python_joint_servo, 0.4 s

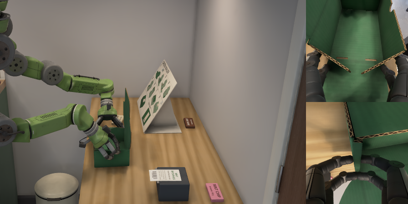R joints -27 -41 67 64 -2 -63 -27, 505 -51 66, 64 4 -76, 15 97 18, 7, tips 18 -13 130, 18 10 130, -18 6 127, -18 -5 128. L joints 17 19 35 19 79 -117 10, 522 169 28, -10 -70 -71, -99 13 2, 126, tips 19 81 143, 18 -80 144, -18 -69 146, -18 63 147. Torso joints 772. Base. Camera 161 -1429 861, 31 87 -37, 95 -32 4
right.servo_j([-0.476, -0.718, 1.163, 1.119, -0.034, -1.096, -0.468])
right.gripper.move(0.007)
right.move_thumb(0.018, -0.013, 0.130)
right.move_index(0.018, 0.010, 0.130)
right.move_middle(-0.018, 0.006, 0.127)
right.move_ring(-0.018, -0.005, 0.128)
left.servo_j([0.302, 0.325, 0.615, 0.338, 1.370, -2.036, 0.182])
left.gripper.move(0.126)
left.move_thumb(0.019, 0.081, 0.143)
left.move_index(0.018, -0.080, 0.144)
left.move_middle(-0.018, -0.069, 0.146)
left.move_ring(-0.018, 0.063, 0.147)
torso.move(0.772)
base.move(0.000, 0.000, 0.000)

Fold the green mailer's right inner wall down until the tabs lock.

right.servo_j([-0.493, -0.726, 1.145, 1.128, -0.082, -1.068, -0.434])
right.gripper.move(0.000)
right.move_thumb(0.018, -0.004, 0.126)
right.move_index(0.018, -0.002, 0.124)
right.move_middle(-0.018, -0.004, 0.123)
right.move_ring(-0.018, 0.003, 0.124)
left.servo_j([0.304, 0.310, 0.608, 0.351, 1.369, -2.019, 0.157])
left.move_thumb(0.015, 0.083, 0.143)
left.move_index(0.018, -0.083, 0.142)
left.move_middle(-0.018, -0.069, 0.147)
left.move_ring(-0.018, 0.062, 0.145)
torso.move(0.770)
